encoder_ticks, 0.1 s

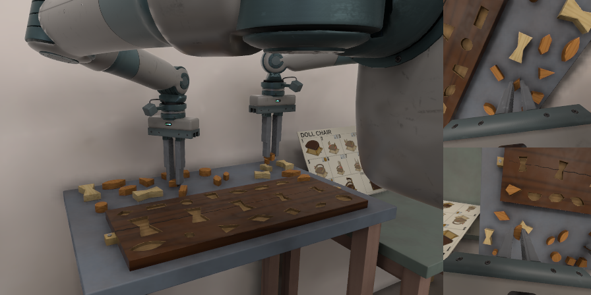R joints 90 28 -99 90 90 -81 60, 656 -137 73, 0 0 -100, -2 100 0, 19. L joints 90 24 -107 79 93 -73 5, 692 143 23, 0 0 -100, 77 64 0, 17. Torso joints 638. Base. Camera -144 419 318, 87 -43 -23, -44 -90 0
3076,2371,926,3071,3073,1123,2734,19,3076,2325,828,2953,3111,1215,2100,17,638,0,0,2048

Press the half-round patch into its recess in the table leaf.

3076,2371,926,3071,3073,1123,2734,8,3075,2326,828,2953,3111,1215,2100,39,638,0,0,2048
